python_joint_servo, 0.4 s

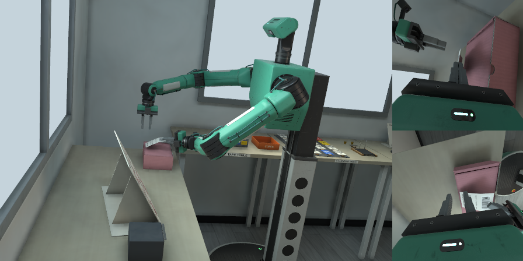R joints 75 41 -86 81 -98 80 -52, 671 -265 176, 0 5 -100, -100 -3 0, 28. L joints 52 7 -102 89 -39 -57 18, 565 -189 132, 83 -54 -14, -17 -1 -99, 0. Torso joints 758. Base. Camera 693 1786 737, -14 -96 -26, -99 11 12
right.servo_j([1.317, 0.715, -1.509, 1.414, -1.706, 1.405, -0.902])
right.gripper.move(0.028)
left.servo_j([0.904, 0.124, -1.783, 1.556, -0.681, -1.003, 0.310])
left.gripper.move(0.000)
torso.move(0.758)
base.move(0.000, 0.000, 0.000)

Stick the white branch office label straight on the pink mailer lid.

right.servo_j([1.275, 0.684, -1.530, 1.505, -1.757, 1.373, -0.774])
left.servo_j([0.869, 0.116, -1.790, 1.513, -0.730, -0.991, 0.343])
